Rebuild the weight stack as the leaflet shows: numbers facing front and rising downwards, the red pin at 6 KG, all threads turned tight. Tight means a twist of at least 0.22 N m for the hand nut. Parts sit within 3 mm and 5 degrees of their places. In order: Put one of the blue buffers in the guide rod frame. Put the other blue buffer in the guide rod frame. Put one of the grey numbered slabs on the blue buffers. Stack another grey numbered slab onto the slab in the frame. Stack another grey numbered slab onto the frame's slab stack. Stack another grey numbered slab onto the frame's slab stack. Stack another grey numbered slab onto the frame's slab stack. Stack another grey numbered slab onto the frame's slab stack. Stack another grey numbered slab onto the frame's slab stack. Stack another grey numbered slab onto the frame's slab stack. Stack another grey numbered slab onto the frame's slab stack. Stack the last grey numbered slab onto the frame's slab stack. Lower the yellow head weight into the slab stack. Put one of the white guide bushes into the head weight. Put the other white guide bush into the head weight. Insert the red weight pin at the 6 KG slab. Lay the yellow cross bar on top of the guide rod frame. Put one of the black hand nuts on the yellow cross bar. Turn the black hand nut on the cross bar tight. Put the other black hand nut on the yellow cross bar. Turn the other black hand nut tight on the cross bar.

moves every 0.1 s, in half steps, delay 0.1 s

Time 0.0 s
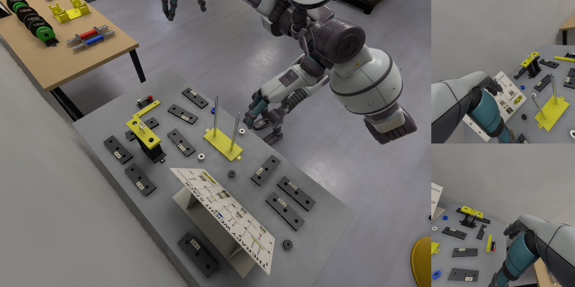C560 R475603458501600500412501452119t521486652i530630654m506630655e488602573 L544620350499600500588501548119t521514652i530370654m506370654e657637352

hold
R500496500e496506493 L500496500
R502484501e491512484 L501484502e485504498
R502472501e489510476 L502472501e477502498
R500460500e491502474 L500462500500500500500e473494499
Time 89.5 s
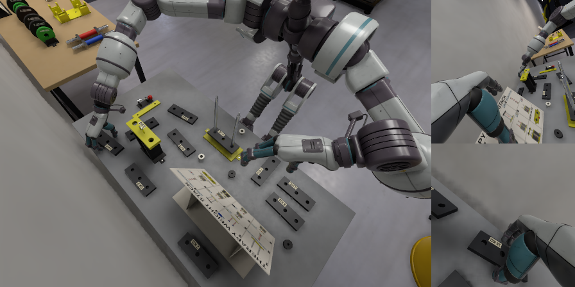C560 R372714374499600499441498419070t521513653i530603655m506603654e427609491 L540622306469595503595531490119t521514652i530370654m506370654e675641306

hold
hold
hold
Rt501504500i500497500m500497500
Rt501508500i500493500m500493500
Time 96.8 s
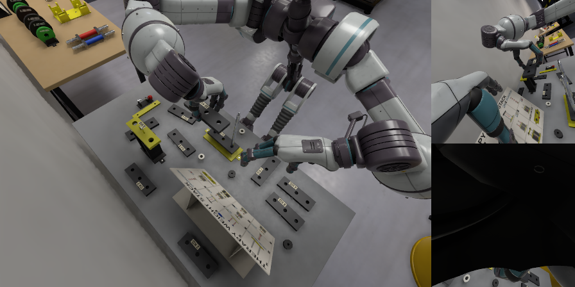C560 R497629357500600499570501572050t520521653i529591655m506591655e439590435 L540622306469595503595531490119t521514652i530370654m506370654e675641306

R501494502
hold
hold
B496500500
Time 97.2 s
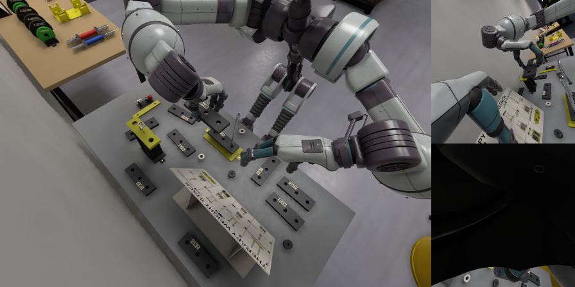C560 R496630357500600499570501572050t520521653i529591655m506591655e439590435 L540622306469595503595531490119t521514652i530370654m506370654e675641306

B484500500
Rt504537490i500477494 B468500500
B455500500
B449500500
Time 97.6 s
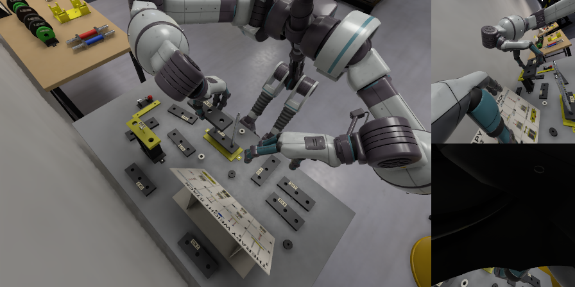C560 R501631362501600500570500572050t521521653i530591655m506591655e443590440 L545623311470595504595530490119t521514652i530370654m506370654e680641311

B452500500
B463500500
B480500500
hold
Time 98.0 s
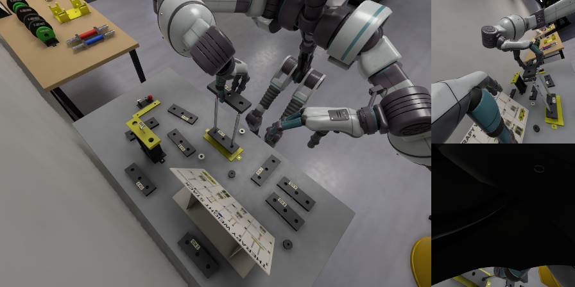C560 R517629378500600498570502572050t521521653i530591655m506592655e457590454 L561621327469595503594531490119t521514652i530370654m506370654e694640325

hold
hold
hold
hold
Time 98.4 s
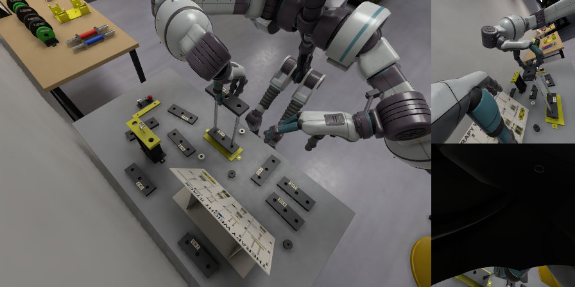C560 R515630376501600499570500572050t521521653i530591655m506591655e458590455 L559623325470595504595531490119t521514652i530370654m506370654e694641326

hold
hold
hold
hold
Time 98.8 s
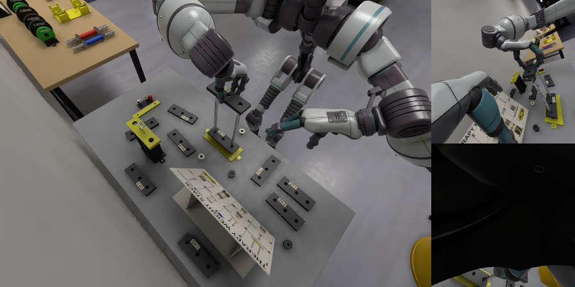C560 R516630377500600499570501572050t521521653i530591655m506592655e458590455 L560622326469595503595531490119t521514652i530370654m506370654e695641326

hold
R504504501
R505514496500500500500
R503520495501500498500
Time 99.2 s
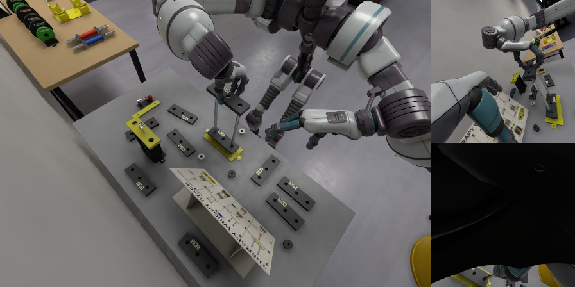C560 R516631377500600499570501572050t521521653i530591655m506592655e458591455 L560622326469595503595531490119t521514652i530370654m506370654e694641326

R502516493
R501508498
hold
hold
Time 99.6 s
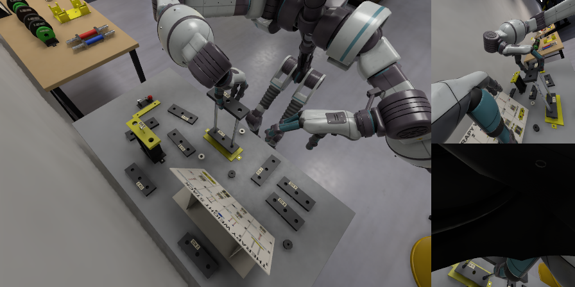C560 R516635375502600500570499572050t521521653i530591655m506591655e458594454 L559622326469595504595531490119t521514652i530370654m506370654e695641326

R502492501
hold
hold
hold
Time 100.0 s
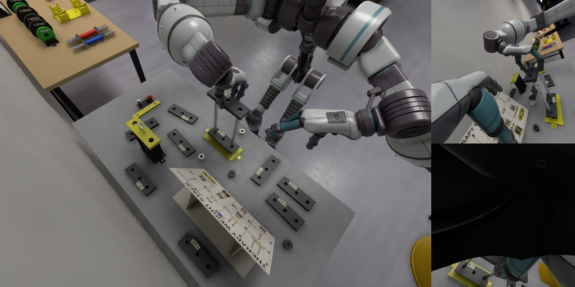C560 R516635376502600499570499572050t521521653i530591655m506591655e458594454 L560622326469595503595531490119t521514652i530370654m506370654e695641326

R501504504500502500500e497504505
R500516506499502498500e494508510
R500522506e494510510
R499518504e497508505
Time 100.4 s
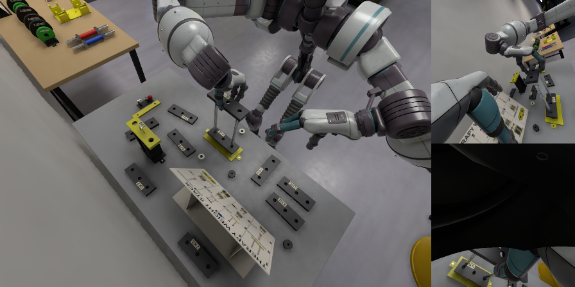C560 R516638376502600499570499571050t521521653i530591655m506591655e457595455 L560622326469595504595531490119t521514652i530370654m506370654e695641326

R501516502e499508498
R502512499e499508498
Re500500500
R501494502
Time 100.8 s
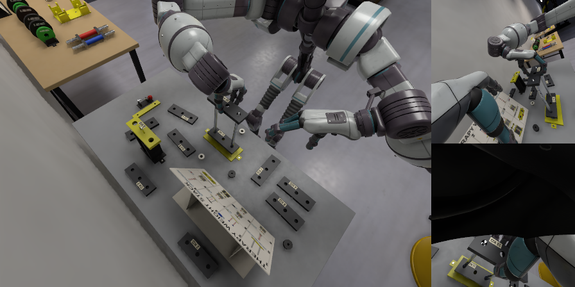C560 R516643376503600499570499571050t521521653i530591655m506591655e457598455 L560622326469595504595531490119t521514652i530370654m506370654e694641326

hold
hold
hold
R500518500
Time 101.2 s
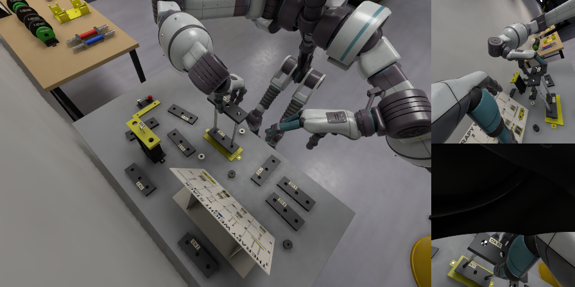C560 R516643376503600499570499571050t521521653i530591655m506591655e457597455 L560622326469595503595531490119t521514652i530370654m506370654e695641326

R500546500
R500570500e496536501
R500578500e497536503
R500582500e498540501
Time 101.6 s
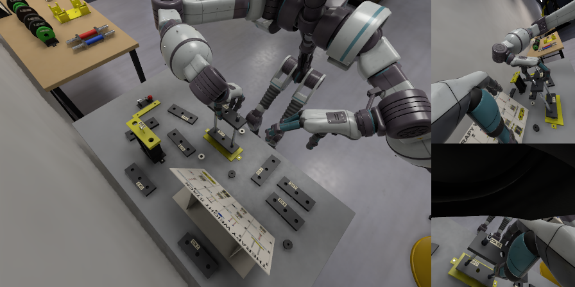C560 R516655376503600499570499571050t521521653i530591655m506592655e456603455 L560622326469595503595531490119t521514652i530370654m506370654e695641326

R501582502e499542502
R501582502e500542500
R500582500e501540498
R500584500e502544499
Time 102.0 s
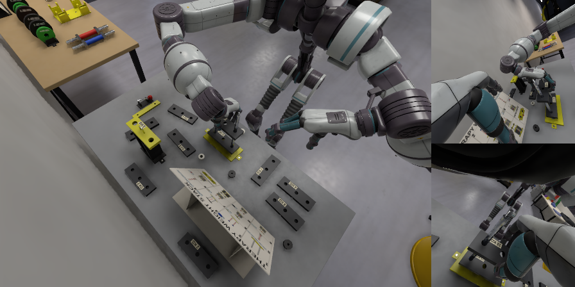C560 R516674376503600499570499571050t521521653i530591655m506592655e456612455 L560622326469595503595531490119t521514652i530370654m506370654e695640326

R500580500e504540499
R501570502e504534499
R499564502e504530499
R500552500e503526497
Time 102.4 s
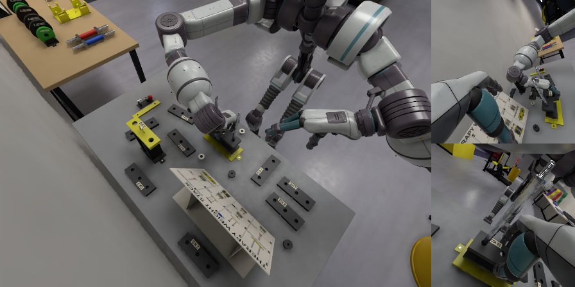C560 R516692376503600499570498571050t521521653i530591655m506592655e457622455 L560622326469595503595531490119t521514652i530370654m506370654e695640326

R500536500e503518497
R501524502e502512499
R501516502e502508499
Re500502500
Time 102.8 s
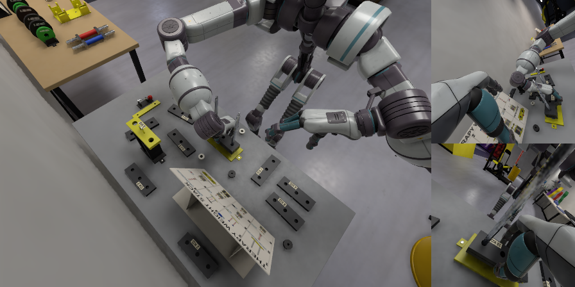C560 R516701376503600499570499571050t521521653i530591655m506592655e458627455 L560622326469595503595531490119t521514652i530370654m506370654e694641326

R500498500
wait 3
R500502500t502519497i500488498m500493498
Rt500499500i500499500m500499500
Ri500501500m500501500
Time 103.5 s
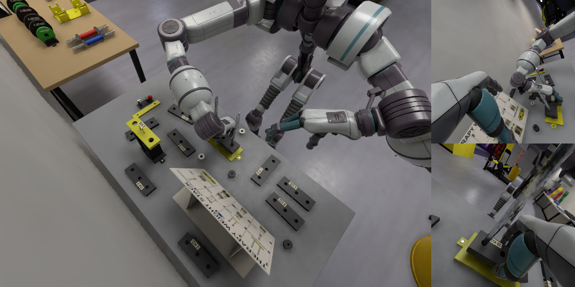C560 R517702376503600499570499571051t521521653i530591655m506592655e458627455 L560622326469595503595531490119t521514652i530370654m506370654e694641326

hold
Rt500501500i500501500m500501500
Rt500500499i500501500m500501500
Rt500496500i500505500m500505500
Rt500493500i500509500m500509500
Rt500495500m500507499
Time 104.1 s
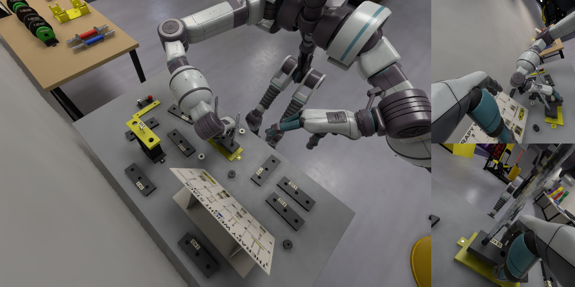C560 R516702376503600499571499571057t521518653i530595655m506595655e458627455 L560622326469595503595531490119t521514652i530370654m506370654e695641326

Rt500498500i500503500
Rt500501500
hold
R500484500m500499500
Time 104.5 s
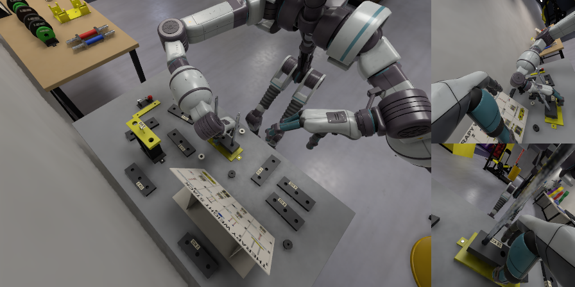C560 R516702376503600499571499571068t521514653i530601655m506602654e458627455 L560622326469595503595531490119t521514652i530370654m506370654e695641326

R500458500
R500428500e494460502
R501402502e493448504
R500384500e494440502
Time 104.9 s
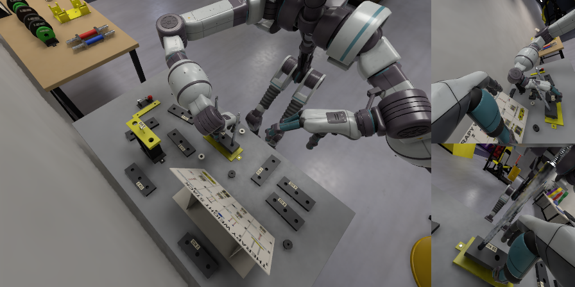C560 R516691376502600499570499571067t521514653i530601655m506601654e457623455 L560622326469595504595531490119t521514652i530370654m506370654e695641326

R500380500e496440501
R502378499t500498500i500502500m500502500e498438501
R502376499e500438500
R496382501502516499500e497444511
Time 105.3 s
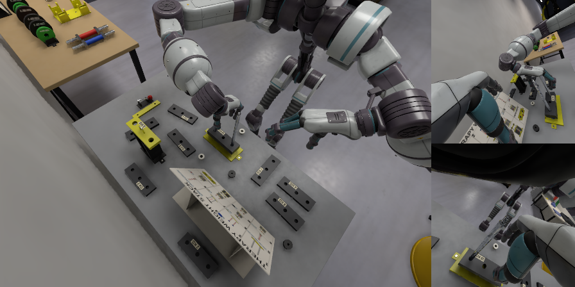C560 R516664376502600499570499571068t521514653i530602655m506602654e456610456 L560622326469595503595531490119t521514652i530370654m506370654e695641326

R488392501502544499500e488446539
R478412502500562500500e481456559
R466434503500568500500e478472571
R458458506499570498500e477482581
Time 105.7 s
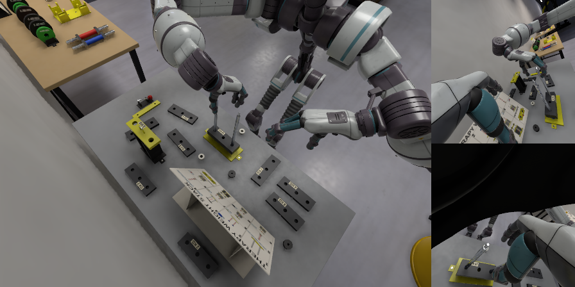C560 R513643377501600499590500544070t521513653i530603655m506603654e454598463 L560622326469595504595531490119t521514652i530370654m506370654e695640326

R453474503499572498500e479482587
R451490503499572498500e481490588
R449502504499570498500e484498590
R445516505498570499500e486506591
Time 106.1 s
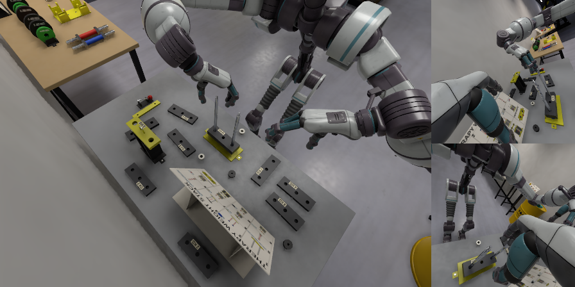C560 R503638377500600499600500493070t521513653i530603655m506603654e450594480 L560622326469595504595531490119t521514652i530370654m506370654e695641326

R443526506498570499500e490502590
R441536506498570499500e493506587
R441544506498570499500e497504584
R441554506498570499500
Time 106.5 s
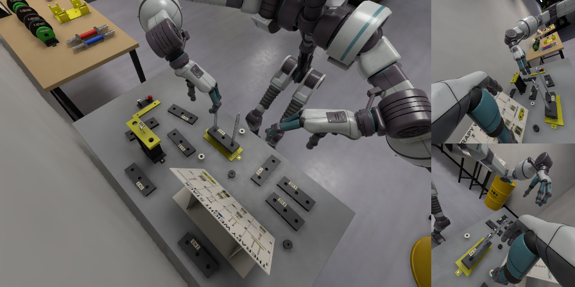C560 R491644378500600499583499444070t521513653i530603655m506603654e447594498 L560622326469595504595531490119t521514652i530370654m506370654e695641326

R441560506498572501500
R441566506498572501500e503502563
R443572506496570501500e506498550
R445578505496568501500
